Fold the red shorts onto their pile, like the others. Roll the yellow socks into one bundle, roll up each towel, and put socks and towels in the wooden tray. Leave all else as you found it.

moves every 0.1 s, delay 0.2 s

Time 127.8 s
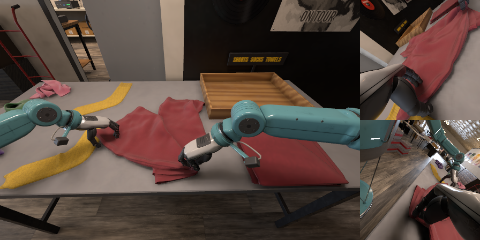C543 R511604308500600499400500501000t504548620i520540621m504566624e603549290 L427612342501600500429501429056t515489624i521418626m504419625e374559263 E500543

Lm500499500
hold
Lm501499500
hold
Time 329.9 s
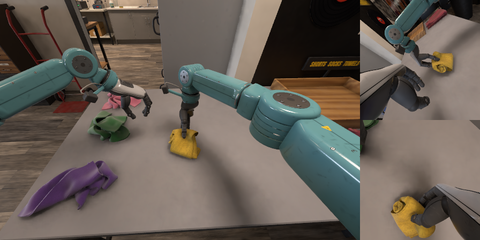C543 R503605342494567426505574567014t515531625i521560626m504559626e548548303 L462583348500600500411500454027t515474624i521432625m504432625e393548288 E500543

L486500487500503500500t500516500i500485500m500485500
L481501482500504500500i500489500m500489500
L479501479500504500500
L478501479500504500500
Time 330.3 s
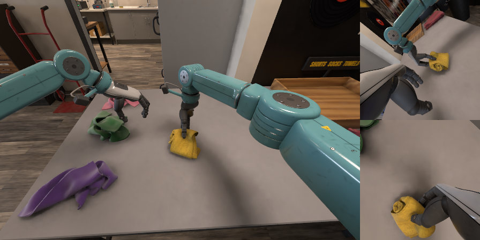C543 R503605342494567426505574567014t515531625i521560626m504559626e548548303 L457584343500600501410500457058t515489624i521417625m504417625e387549283 E500543

L478501479499504500500
L478501479499504500500
L478500479499504500500
L478501479499504500500
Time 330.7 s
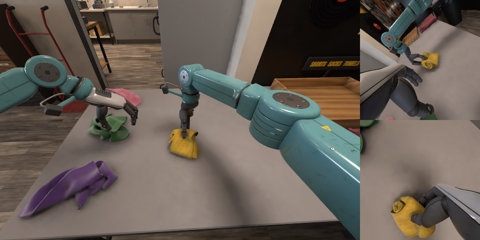C543 R503605342494567426505574567013t515531625i521560626m504559626e548548303 L449584335500600501407500462062t515492624i521415625m504415625e381549276 E500543

L479501479500504500500
L479500479500505500500
L478501479499505500500
L478501480499504500500
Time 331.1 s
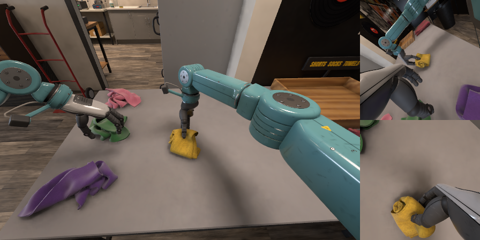C543 R503605342494567426505574567013t515531625i521560626m504559626e548548303 L438584324500600501405500469062t515492624i521415625m504415625e372548263 E500543

L478501479500504500500
L478501479500504500500
L482500482499503500500
L487500487499502500500
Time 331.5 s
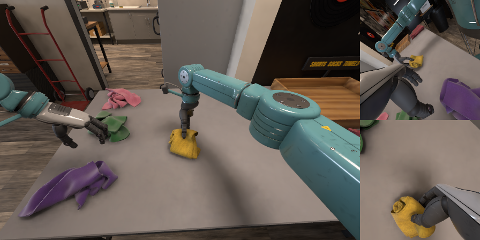C543 R503605342494567426505574567013t515531625i521560626m504559626e548548303 L430584316500600501403500474062t515492624i521415625m504415625e369547255 E500543

L492501493
L497501497500501500500
hold
hold
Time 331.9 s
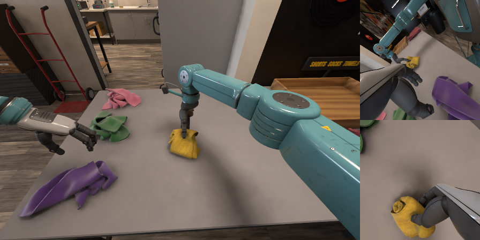C543 R503605342494567426505574567013t515531625i521560626m504559626e548548303 L425585312500600500403500477062t515492624i521415625m504415625e366545248 E500543

L500500502499497502500t500497500i500501500m500501500
L501500503498495505500t500492500i500507500m500507500
L502501503497492507500t500487500i500512500m500512500
L503502504497489509500t500488500i500512500m500512500
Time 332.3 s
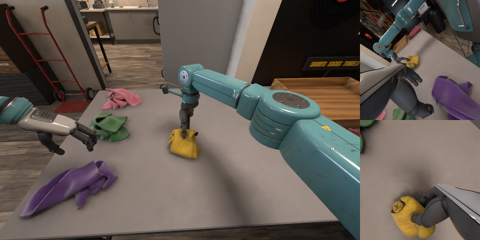C543 R503605342494567426505574567013t515531625i521560626m504559626e548548303 L425585312498600499403498474060t515491624i521415625m504415625e366545248 E500543

L503502505497488510500t500497500i500502500m500501500
L503502505496489510500t501487498i499508498m500503499
L502503505496489509500t500499500i500503500m500503500
L502503504495488509500t500499500e506498516
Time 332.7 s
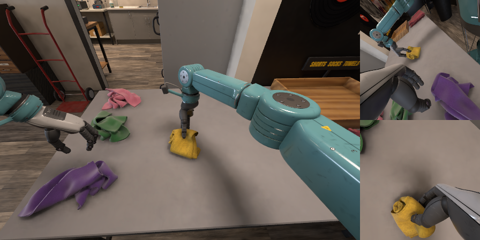C543 R503605342494567426505574567013t515531625i521560626m504559626e548548303 L425586314484598492411482459037t515478624i521427625m504425625e368546254 E500543

L503503504495488509500t500494499i500505499m500503499e507497517
L503504505495488509500t500501501i500500501m500501500
L502505504494488508500t500496500i500503500m500502500
L502504504494488508500t500504501i500497501m500500501
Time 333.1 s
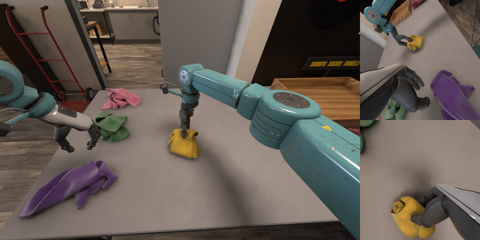C543 R503604342494567426505574567013t515531625i521560626m504559626e548548303 L426587315473594481423467446026t515473623i521433625m504430624e371545262 E500543

L502504504494489508500i500498500
L502505504494489507500
L501506503493488507500
L501506503493488507500
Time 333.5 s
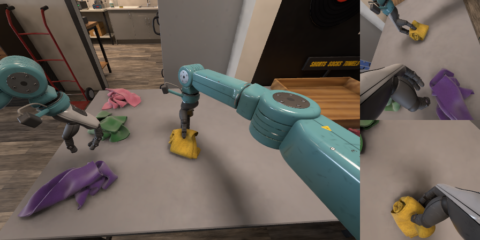C543 R503605342494567426505574567013t515531625i521560626m504559626e548548303 L427589316468589467438454437031t515476624i521430626m504430625e375546269 E500543

L502506503493488506500
L501506502493488506500
L501506502492488506500
L501506502492488505500
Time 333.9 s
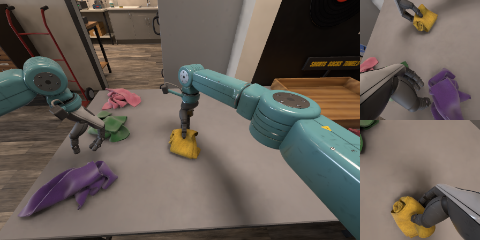C543 R503605342494567426505574567013t515531625i521560626m504559626e548548303 L427591317467581451455441433031t515476624i521430626m504430625e380547275 E500543

L501507502492488504500
L500507502492488504500
L500508502491488504500
L500508501491488503500
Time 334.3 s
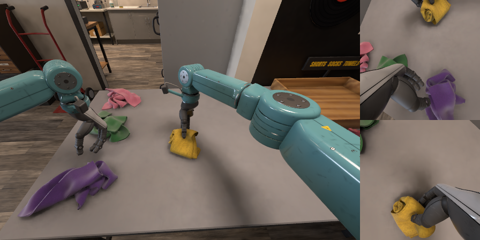C543 R503604342494567426505574567013t515531625i521560626m504559626e548548303 L427593317472573437470431434031t515476624i521430626m504430625e383548279 E500543

L500509501491488503500e507501507
L500509500491488503500e507498507
L500509501491488502500e507497507
L500509501491489501500e507499506
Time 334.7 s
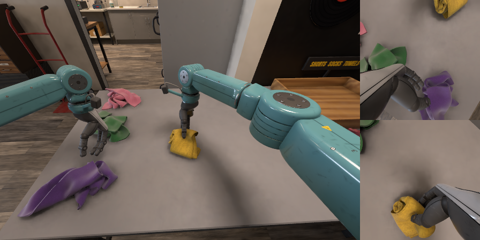C543 R503604342494567426505574567013t515531625i521560626m504559626e548548303 L428597317481562424485421440031t515476624i521430626m504430625e387549283 E500543

L499508500492491501500e506501505
L499506500495493501500e504500504
hold
L500500500499499500500
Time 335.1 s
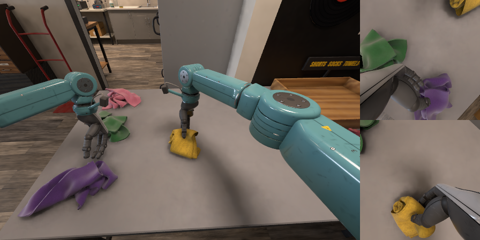C543 R503604342494567426505574567013t515531625i521560626m504559626e548548303 L428600317494551414496414450031t515476624i521430626m504430625e390548286 E500543

hold
hold
L501501499
L501502497
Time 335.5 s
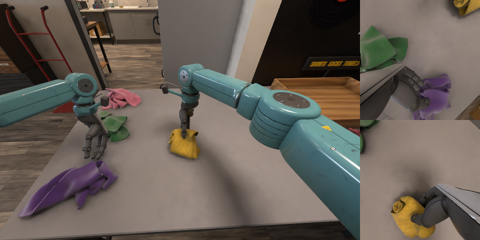C543 R503604342494567426505574567013t515531625i521560626m504559626e548548303 L428600317494550413497413450031t515476624i521430626m504430625e391548286 E500543

L500503495
L499503494
L500502493
L500501492
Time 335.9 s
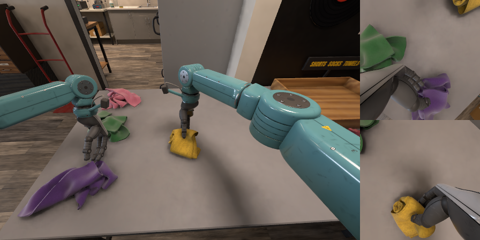C543 R503604342494567426505574567013t515531625i521560626m504559626e548548303 L428601315494550413497413450031t515476624i521430626m504430625e389549285 E500543

L500500492
L500500492
L500500492
L500500492
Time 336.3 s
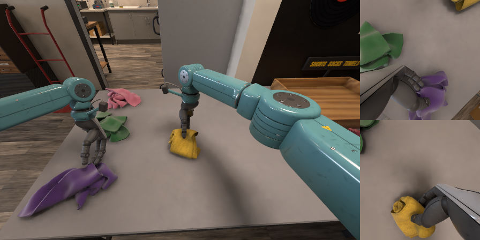C543 R503604342494567426505574567013t515531625i521560626m504559626e548548303 L428601312494550414497413450031t515476624i521430626m504430625e388549283 E500543

L500500494
L500500496
hold
hold
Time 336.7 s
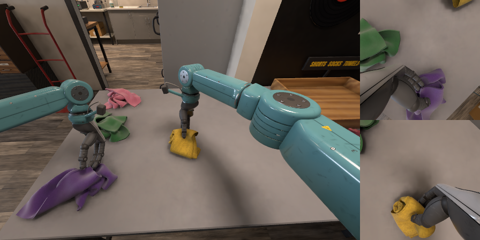C543 R503604342494567426505574567013t515531625i521560626m504559626e548548303 L428601309494550414497413450031t515476624i521430626m504430625e386549281 E500543

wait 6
L500499499503500500500
L501499498507500500500
L500499496511500499500
L499499496513500499500
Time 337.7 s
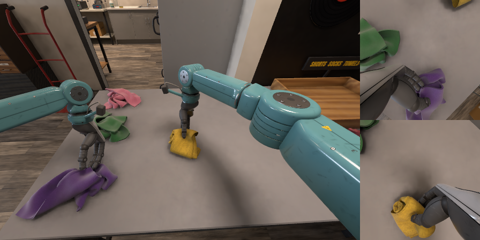C543 R503604342494567426505574567013t515531625i521560626m504559626e548548303 L428601308494553415497415448031t515476624i521430626m504430625e384549280 E500543

L499499496514500499500
L500500496514500499500
L500500495514500499500
L500500495514500499500
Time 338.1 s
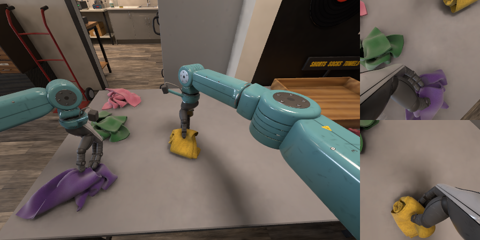C543 R503604342494567426505574567013t515531625i521560626m504559626e548548303 L428601307495566425496425434031t515476624i521430626m504430625e379548274 E500543

L499500496515500499500
L499501496515500499500
L500501496514500499500
L500501496514500498500
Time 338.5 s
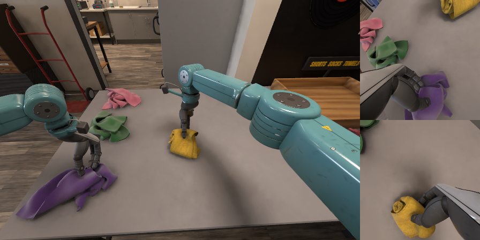C543 R503604342494567426505574567013t515531625i521560626m504559626e548548303 L428602306496583444494444417031t515476624i521430626m504430625e373547264 E500543

L500502496514499498500
L500502496514500499500
L500502497511500500500
L500501498508500499500
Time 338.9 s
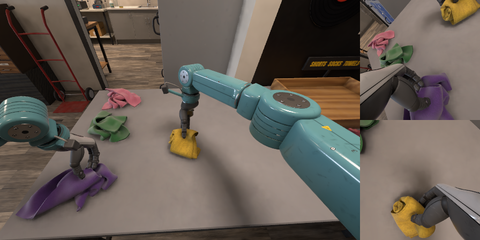C543 R503604342494567426505574567013t515531625i521560626m504559626e548548303 L428603305498592461494460408031t515476624i521430626m504430625e369546257 E500543

L500501499504500499500
hold
hold
hold
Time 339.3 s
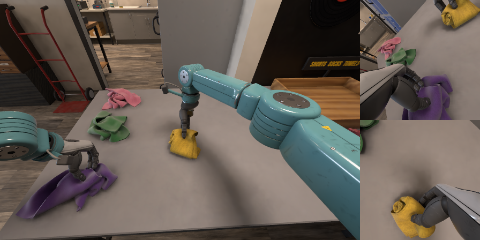C543 R503604342494567426505574567013t515531625i521560626m504559626e548548303 L428603305498596473493473404031t515476624i521430626m504430625e367546252 E500543

Lt500495500i500506500m500505500
hold
Li500506500m500505500
Lt500496500i500506500m500505500
Lt500496500i500506500m500505500
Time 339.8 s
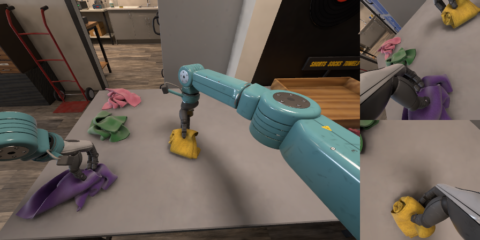C543 R503604342494567426505574567013t515531625i521560626m504559626e548548303 L428604305498596472493472404024t515473624i521434626m504434625e367546252 E500543

Li500506500m500506500
Lt500496500i500506500m500506500
Lt500496500i500506500m500506500
Lt500496500i500507499m500506499
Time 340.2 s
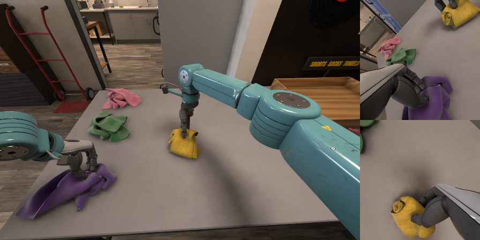C543 R503604342494567426505574567013t515531625i521560626m504559626e548548303 L428603305498596472493472404014t515469624i521441626m504439626e367546252 E500543

Lt500496500i500507499m500506499
Lt500496500i500506499m500506500
Lt500495500i500505499m500505500
Lt500494500m500505500
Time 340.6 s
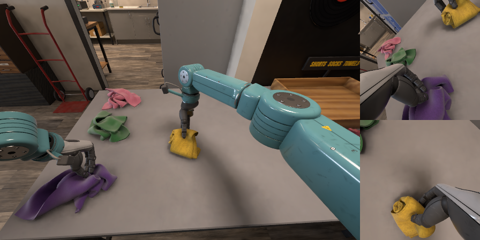C543 R503604342494567426505574567013t515531625i521560626m504559626e548548303 L428603305498596472493472404002t515465624i521448625m504447625e367546252 E500543

Lt500493500
Lt500492499
Lt500491499
Lt501490497i499503499m501505498
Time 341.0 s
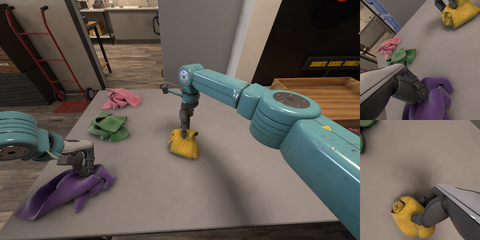C543 R503604342494567426505574567013t515531625i521560626m504559626e548548303 L428603305498596472493472404000t515462626i521452625m503450627e367546252 E500543

Lt502478491i498512495m501509495
Lt504468484i497520490m502513492
Lt504465482i498522489m502514492
Lt505467483
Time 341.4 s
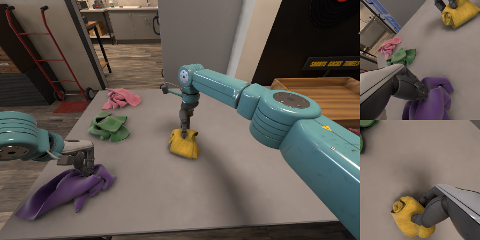C543 R503604342494567426505574567013t515531625i521560626m504559626e548548303 L428603305498596472493472404000t514459625i520451625m503451627e367546252 E500543

Li497521489m502507496
hold
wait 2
L500495499502500500500
L500490499504500500500
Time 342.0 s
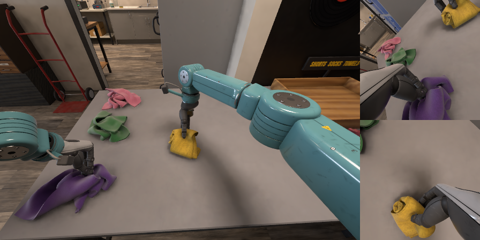C543 R503604342494567426505574567013t515531625i521560626m504559626e548548303 L428603305498596472493472404000t513454624i522452625m504456624e367546252 E500543

L501485499505500500500
L501481500506500500500
L501479500507500499500
L501479500507500499500
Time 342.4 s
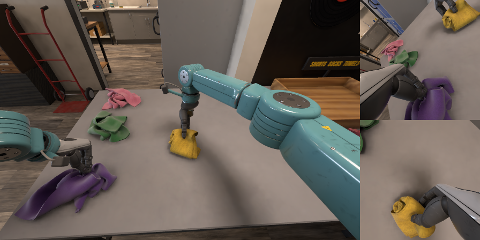C543 R503604342494567426505574567013t515531625i521560626m504559626e548548303 L429599304498598478493478403000t514454624i522452625m504456624e367545249 E500543

L501481501506500499500
L501488502504500500500
Lt502502501i499498501m500493502
L500499500
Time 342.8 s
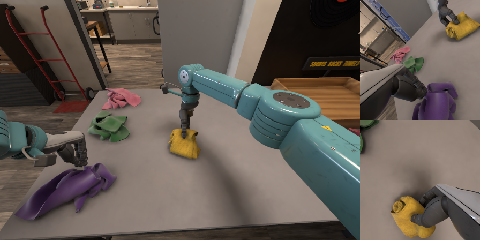C543 R503604342494567426505574567013t515531625i521560626m504559626e548548303 L429591305499599487493487401000t514454624i522452625m504456624e366543247 E500543

hold
Lt500499499i500502499m500497501
Lt500497498
Lt501498499
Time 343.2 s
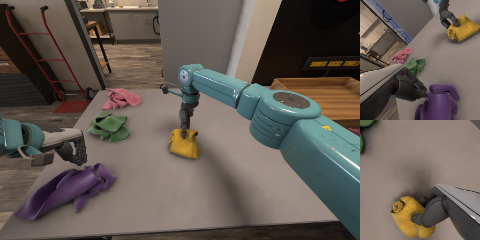C543 R503604342494567426505574567013t515531625i521560626m504559626e548548303 L429590305499599489493488401000t514458625i521449626m504451625e366543247 E500543

Lt501498499i500499500m500499500
hold
hold
Li501498500m500501500
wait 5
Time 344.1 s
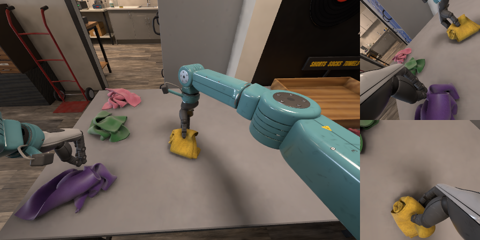C543 R503604342494567426505574567013t515531625i521560626m504559626e548548303 L429590305499599488493488401000t513459624i522452625m504450625e366543247 E500543

hold
Li500497501
Lt501498499
hold
Lt501497499i500499500
Lt501496499i500500499
hold
Lt501497499
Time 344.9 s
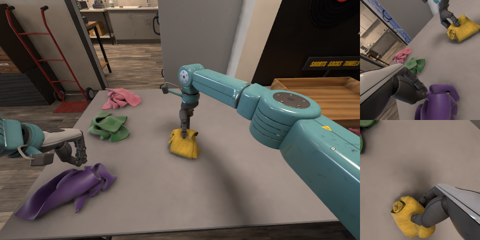C543 R503604342494567426505574567013t515531625i521560626m504559626e548548303 L429590305499599488493488401000t513459624i522451625m504450625e366543247 E500543

Li501498500
hold
hold
hold
hold
hold
hold
hold
hold
hold
hold
hold
hold
hold
hold
hold
hold
hold
hold
hold
Lt500497499
Li501497501
hold
Li500497500
hold
Li500499500
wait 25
L496500499501503499500t500499499i501495501m500499500
L492500497502506499500t500509500i502487502m500491500
L487500495503510499500t500520501i501477503m499481501
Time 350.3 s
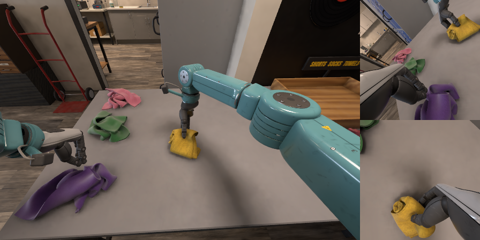C543 R503604342494567426505574567013t515531625i521560626m504559626e548548303 L428590305499599489491489401000t513459624i522452625m504450625e365543245 E500543

L483500494503513499500t501523500i500476501m500478500
L481500493504514499500i500480499m501487500
L481500492504514499500i499491497m501491499
L480500491503514499500t501502500i499494498e500498464
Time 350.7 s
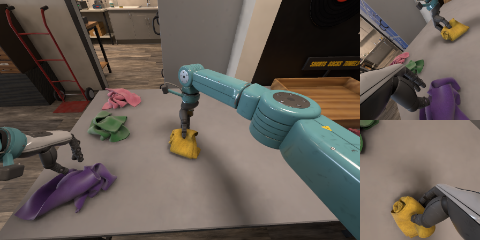C543 R503604342494567426505574567013t515531625i521560626m504559626e548548303 L423590303499600493477493403033t513479624i523432629m503431626e364541235 E500543

L480500490503515499500i499498499m500497500
L479500489503515499500
L478500488501514499500
L478501487501514499500t501499501i499501500
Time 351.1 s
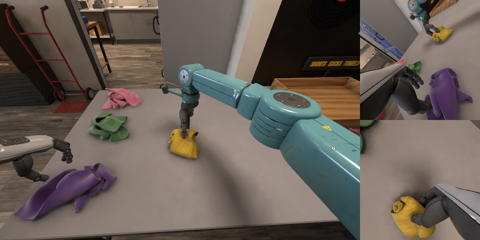C543 R503604342494567426505574567013t515531625i521560626m504559626e549548303 L413589299500600499454499411044t514483624i522424626m504425625e365539216 E500543

L479503486500514500500
L480505485500514500500
L481508485500513500500
L481511485500511500500
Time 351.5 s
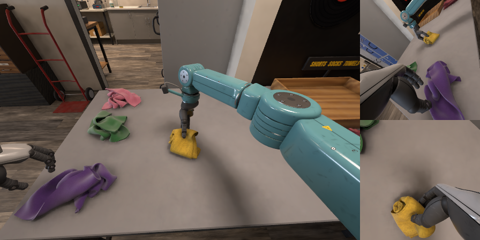C543 R503604342494567426505574567013t515531625i521560626m504559626e549548303 L404591293501600500437500423042t515482625i521425626m504425625e367538207 E500543

L482513485500510501500
L484516486500509501500
L487518487500508500500
L492522492500505500500
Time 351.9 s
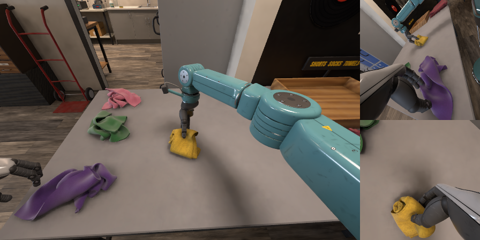C543 R503604342494567426505574567013t515531625i521560626m504559626e549548303 L396596286500600500426500433042t515482625i521425626m504425625e368539202 E500543

L496524497e499504503
L499521499e499504503
L500515500
L501508500
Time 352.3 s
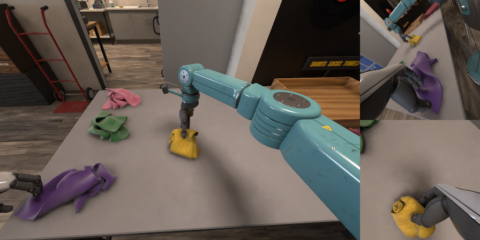C543 R503604342494567426505574567013t515531625i521560626m504559626e548548303 L394605284501600500423501437042t515482625i521425626m504425625e368540202 E500543

hold
hold
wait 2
L500502500
L499504500
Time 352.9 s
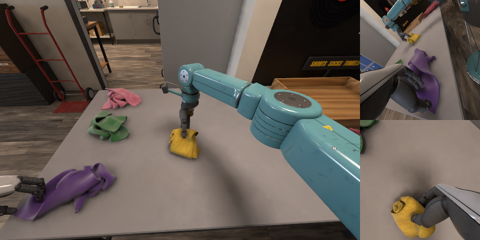C543 R503604342494567426505574567013t515531625i521560626m504559626e549548303 L394607284500600500423500436042t515482625i521425626m504425625e368540203 E500543

L499505500
L500505500
L500505500
L500505500
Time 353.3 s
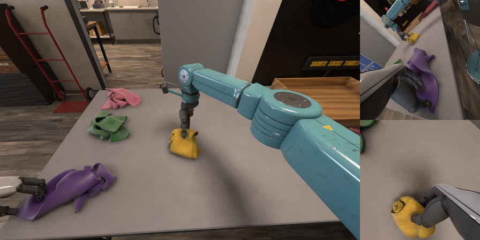C543 R503604342494567426505574567013t515531625i521560626m504559626e549548303 L394609284500600500423500436042t515482625i521425626m504425625e368540203 E500543

L500505500
L500505500
L500505500
L500505500
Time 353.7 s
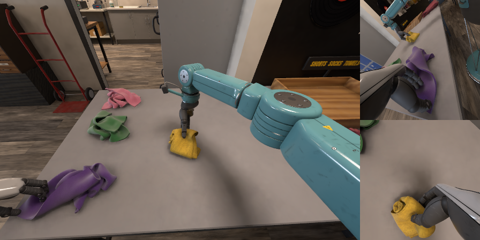C543 R503604342494567426505574567013t515531625i521560626m504559626e549548303 L394611284500600500423500436042t515482625i521425626m504425625e367540204 E500543

L500500500t500500499
Li501499500
hold
hold
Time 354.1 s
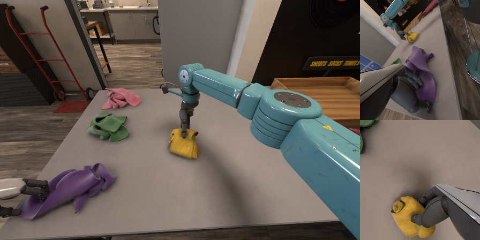C543 R503604342494567426505574567013t515531625i521560626m504559626e549548303 L394611284500600500423500436042t515482624i521425626m504425625e367540204 E500543

hold
Lm500499500
hold
L500501500t500499501
L500502500
Li499500500
hold
L499503500
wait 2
Lt500496500i500503500m500502501
L500502500t500494499i500505500m500504500
